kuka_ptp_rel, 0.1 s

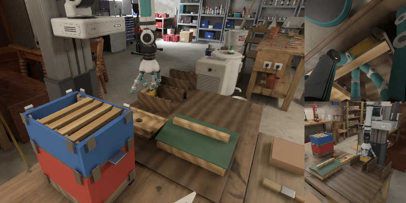R joints -9 44 132 -8 2 23, 407 55 84, 3 0 -100, 99 -11 3, 18, tips 0 -17 146, 104 -34 137, 9 14 146, -9 14 146, -104 -34 136. Torso joints 863. Base. Camera 814 -729 467, -40 79 -47, 89 45 1

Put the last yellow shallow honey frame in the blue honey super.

PTP_REL {A1 0.00, A2 -0.46, A3 0.18, A4 0.37, A5 0.28, A6 -0.37}
GRIP(3.2)
SET_index({index_x -1.7, index_y 0.6, index_z 1.0})
SET_little({little_x 1.8, little_y 0.6, little_z 1.0})
